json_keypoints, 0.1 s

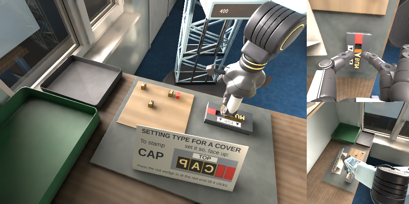R 598 -127 94, 1 -1 -100, -94 33 -1, 17, tips 0 -22 176, 30 114 166, 0 19 178, -30 107 170. Camera 928 -388 568, -59 3 -81, 3 100 1
{"arm": {"points": [597.2, -126.8, 214.0, 615.9, -133.7, 94.2, 580.8, -121.3, 93.8], "thumb": [0.0, -21.8, 175.9], "index": [30.3, 113.9, 166.1], "middle": [0.0, 18.8, 178.0], "ring": [-30.3, 106.9, 170.4]}}

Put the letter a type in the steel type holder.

{"arm": {"points": [597.4, -127.3, 212.7, 608.5, -130.8, 92.8, 587.6, -123.1, 92.7], "thumb": [0.0, -18.9, 174.8], "index": [30.3, 114.1, 166.4], "middle": [0.0, 13.5, 176.4], "ring": [-30.3, 107.0, 170.4]}}
